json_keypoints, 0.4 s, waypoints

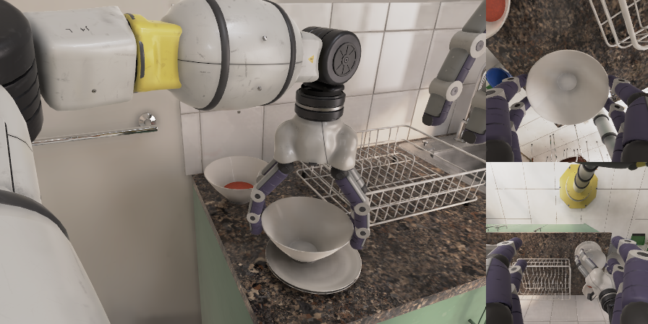R 450 -129 395, 0 0 -100, -11 99 0, 202, tips 29 -117 235, 29 116 235, -29 116 235, -29 -116 235. L 650 58 95, 0 0 -100, -45 -89 0, 174, tips 30 101 236, 29 -99 236, -29 -98 236, -29 101 235. Camera 126 330 531, 86 -22 -46, -25 -97 1
{"right": {"points": [449.8, -129.2, 514.8, 461.5, -239.3, 394.7, 437.8, -18.9, 394.9], "thumb": [29.5, -116.6, 234.7], "index": [29.5, 116.4, 234.7], "middle": [-29.5, 116.4, 234.7], "ring": [-29.5, -116.4, 234.7]}, "left": {"points": [650.5, 57.9, 214.8, 606.5, -28.6, 94.7, 694.2, 144.9, 95.0], "thumb": [29.6, 101.3, 236.4], "index": [29.5, -98.7, 235.7], "middle": [-29.5, -97.9, 235.8], "ring": [-29.5, 101.1, 235.1]}}

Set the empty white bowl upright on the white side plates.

{"right": {"points": [449.3, -129.2, 515.1, 461.1, -239.3, 395.0, 437.3, -18.8, 395.2]}, "left": {"points": [636.2, 48.6, 229.2, 595.8, -31.3, 109.0, 676.7, 128.8, 109.3], "thumb": [29.5, 91.7, 238.3], "index": [29.5, -79.0, 238.8], "middle": [-29.5, -78.6, 238.4], "ring": [-29.5, 78.3, 238.5]}}
